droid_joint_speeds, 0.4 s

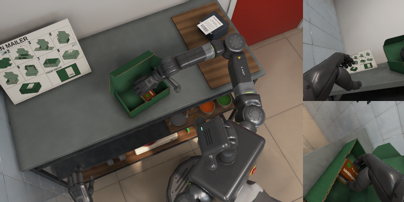R joints 113 47 -93 110 88 -53 -12, 535 -108 921, 33 -11 -94, 31 95 0, 49, tips 16 14 124, 20 78 125, 4 78 126, -12 73 122, -27 74 109. L joints 71 103 -74 114 41 30 67, 475 361 989, 59 -65 -49, -59 8 -81, 60, tips 15 -10 125, 21 -84 125, 4 -84 125, -12 -85 121, -28 -87 109. Torso joints 169. Base. Camera 87 348 2191, 28 -31 -91, -80 -61 -4

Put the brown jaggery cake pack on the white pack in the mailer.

[-0.02, 0.01, 0.00, 0.01, -0.02, 0.01, 0.00, 0.45, 0.002, -0.036, 0.004, 0.001, 0.019, 0.002, 0.001, 0.022, 0.004, 0.001, 0.009, 0.000, 0.000, 0.005, 0.000, 0.00, 0.00, 0.00, 0.00, 0.00, 0.00, 0.00, 0.38, 0.000, 0.000, 0.000, 0.000, 0.000, 0.000, 0.000, 0.000, 0.000, 0.000, 0.000, 0.000, 0.000, 0.000, 0.000, 0.000, 0.000, 0.000, 0.000]
